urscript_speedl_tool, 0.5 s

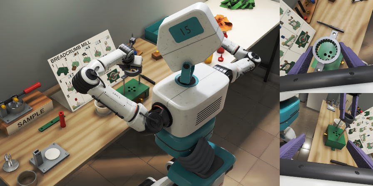R 207 1047 1535, -68 41 -60, -72 -23 66, 128. L -20 1039 1446, 11 79 60, 98 0 -19, 79. Base. Camera 1231, 1 64 77, 100 -2 0

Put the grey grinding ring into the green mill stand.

speedl(in_tool([0.000, 0.000, 0.000, 0.00, 0.00, 0.00]), a=5) # right
rq_move(0) # right
speedl(in_tool([-0.013, 0.001, 0.014, 0.00, 0.00, 0.00]), a=5) # left
rq_move(124) # left
set_base([0.000, 0.000, 0.000])
